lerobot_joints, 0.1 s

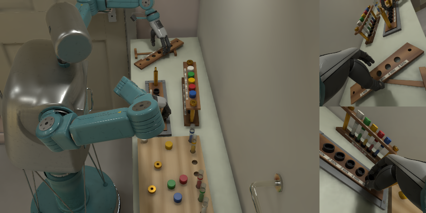R joints 125 15 -110 130 57 -81 124, 444 -10 33, 8 9 -99, 100 -1 8, 19, tips 16 30 124, 21 64 125, 4 64 124. L joints 110 86 -93 97 117 -66 -47, 483 424 48, 0 0 -100, -61 80 0, 68, tips 15 -5 124, 21 -88 126, 5 -88 125. Torso joints 190. Base. Camera 367 -965 1066, 6 70 -72, 100 -8 0
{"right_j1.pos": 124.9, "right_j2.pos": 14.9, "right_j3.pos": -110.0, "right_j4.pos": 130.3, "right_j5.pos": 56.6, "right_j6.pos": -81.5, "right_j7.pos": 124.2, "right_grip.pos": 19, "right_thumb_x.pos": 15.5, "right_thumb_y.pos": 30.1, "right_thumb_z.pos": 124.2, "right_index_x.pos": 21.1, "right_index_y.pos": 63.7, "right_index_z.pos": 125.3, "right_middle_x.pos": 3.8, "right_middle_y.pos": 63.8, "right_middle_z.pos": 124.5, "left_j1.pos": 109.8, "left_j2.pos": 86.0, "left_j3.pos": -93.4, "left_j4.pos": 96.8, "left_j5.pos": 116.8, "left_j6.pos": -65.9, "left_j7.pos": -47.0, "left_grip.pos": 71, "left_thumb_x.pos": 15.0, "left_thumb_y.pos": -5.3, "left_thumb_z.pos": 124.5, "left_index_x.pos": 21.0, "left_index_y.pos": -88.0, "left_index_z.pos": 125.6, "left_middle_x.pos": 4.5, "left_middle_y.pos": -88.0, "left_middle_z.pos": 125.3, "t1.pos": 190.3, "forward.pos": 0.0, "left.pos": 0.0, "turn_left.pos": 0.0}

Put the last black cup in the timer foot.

{"right_j1.pos": 124.7, "right_j2.pos": 14.9, "right_j3.pos": -110.1, "right_j4.pos": 130.2, "right_j5.pos": 56.4, "right_j6.pos": -81.4, "right_j7.pos": 124.2, "right_grip.pos": 17, "right_thumb_x.pos": 15.5, "right_thumb_y.pos": 29.1, "right_thumb_z.pos": 124.2, "right_index_x.pos": 21.1, "right_index_y.pos": 64.7, "right_index_z.pos": 125.3, "right_middle_x.pos": 3.8, "right_middle_y.pos": 64.8, "right_middle_z.pos": 124.5, "left_j1.pos": 109.8, "left_j2.pos": 86.0, "left_j3.pos": -93.4, "left_j4.pos": 96.8, "left_j5.pos": 116.8, "left_j6.pos": -65.9, "left_j7.pos": -47.0, "left_grip.pos": 70, "left_thumb_x.pos": 15.1, "left_thumb_y.pos": -6.0, "left_thumb_z.pos": 124.4, "left_index_x.pos": 20.9, "left_index_y.pos": -87.6, "left_index_z.pos": 125.5, "left_middle_x.pos": 4.6, "left_middle_y.pos": -87.5, "left_middle_z.pos": 125.3, "t1.pos": 190.3, "forward.pos": -0.1, "left.pos": 0.1, "turn_left.pos": 0.0}
